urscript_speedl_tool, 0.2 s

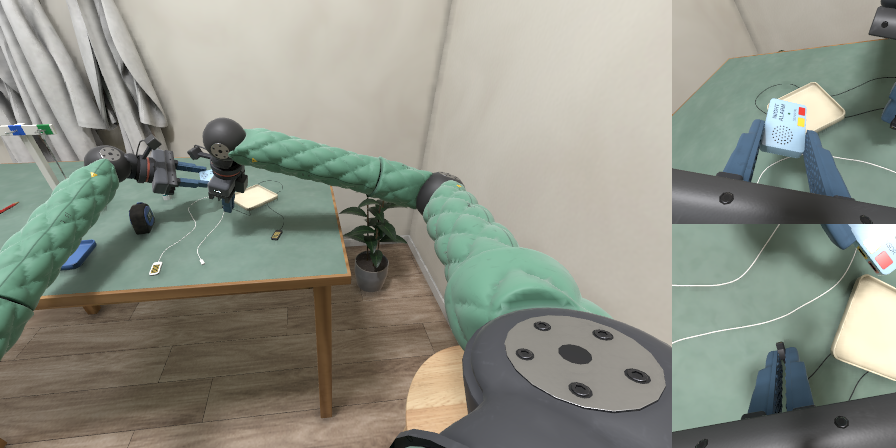R -281 396 665, -23 94 26, 14 -23 96, 6. L -372 353 751, 74 39 54, 32 50 -81, 39. Camera 455, 0 56 83, 100 0 0

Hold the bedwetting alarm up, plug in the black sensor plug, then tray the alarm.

speedl(in_tool([0.025, 0.019, 0.006, -0.18, 0.03, 0.65]), a=5) # right
rq_move(254) # right
speedl(in_tool([0.000, 0.000, 0.000, 0.00, 0.00, 0.00]), a=5) # left
rq_move(187) # left
